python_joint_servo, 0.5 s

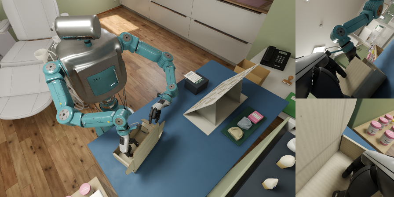R joints 83 13 -70 70 44 -93 124, 649 -87 24, 18 40 -90, 40 -86 -30, 21, tips 15 22 124, 15 72 125, 6 43 75. L joints 63 42 -60 85 140 -33 -89, 592 84 73, 37 -63 -68, -13 69 -71, 32, tips 15 -14 124, 15 -79 125, 6 -44 74. Torso joints 257. Base. Camera 1011 -197 898, -54 33 -77, 58 81 -6
right.servo_j([1.444, 0.228, -1.230, 1.216, 0.763, -1.625, 2.159])
right.gripper.move(0.021)
right.move_thumb(0.015, 0.022, 0.124)
right.move_index(0.015, 0.072, 0.125)
right.move_middle(0.006, 0.043, 0.075)
left.servo_j([1.094, 0.740, -1.046, 1.490, 2.450, -0.576, -1.546])
left.gripper.move(0.032)
left.move_thumb(0.015, -0.014, 0.124)
left.move_index(0.015, -0.079, 0.125)
left.move_middle(0.006, -0.044, 0.074)
torso.move(0.257)
base.move(0.000, 0.000, 0.000)

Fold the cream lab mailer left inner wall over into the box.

right.servo_j([1.425, 0.221, -1.232, 1.187, 0.774, -1.600, 2.148])
right.gripper.move(0.027)
right.move_index(0.013, 0.085, 0.126)
left.servo_j([1.142, 0.577, -1.096, 1.379, 2.390, -0.521, -1.527])
